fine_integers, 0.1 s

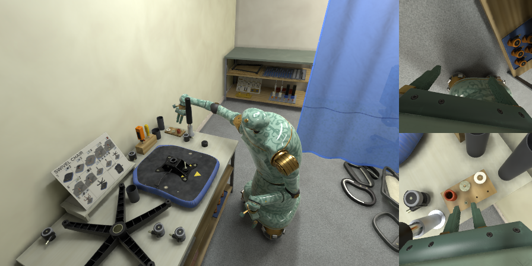R 547 -712 736, 39 17 -90, 41 -91 1, 26. L 365 195 429, -1 -15 -99, -8 -98 15, 110. Base. Camera 940 914 1745, -28 -78 -57, -93 37 -5
54689,-71157,73570,-29155,-6322,-6581,2579,36465,19506,42873,29839,-1235,-60,11000,0,0,0

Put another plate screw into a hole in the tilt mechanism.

55737,-70671,69685,-29147,-6331,-6571,2579,36492,19498,42835,29842,-1234,-75,11000,2,-12,4
